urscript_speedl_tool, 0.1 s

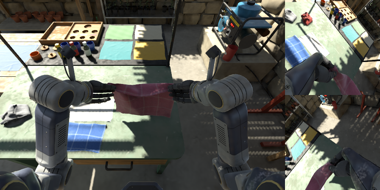R 110 405 346, -74 51 43, 67 57 48, 0, tips 16 44 124, 21 53 127, 3 43 123, -13 47 122, -28 49 109. L -117 405 346, 74 51 43, 67 -57 -47, 0, tips 15 -40 124, 22 -51 126, 4 -45 124, -12 -47 121, -28 -49 109. Base. Head 0 52. Camera 1493, 0 79 61, 100 0 0

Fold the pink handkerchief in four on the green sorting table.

speedl(in_tool([-0.010, -0.016, -0.012, 0.00, 0.00, 0.00]), a=5) # right
rq_move(255) # right
set_thumb([0.000, 0.000, 0.000]) # right
set_index([0.000, 0.000, 0.000]) # right
set_middle([0.000, 0.000, 0.000]) # right
set_ring([0.000, 0.000, 0.000]) # right
set_little([0.000, 0.000, 0.000]) # right
speedl(in_tool([-0.010, 0.013, -0.014, 0.00, 0.00, 0.00]), a=5) # left
rq_move(255) # left
set_thumb([0.000, 0.000, 0.000]) # left
set_index([0.000, 0.000, 0.000]) # left
set_middle([0.000, 0.000, 0.000]) # left
set_ring([0.000, 0.000, 0.000]) # left
set_little([0.000, 0.000, 0.000]) # left
set_base([-0.233, 0.003, 0.00])
set_head([0.00, 0.00])
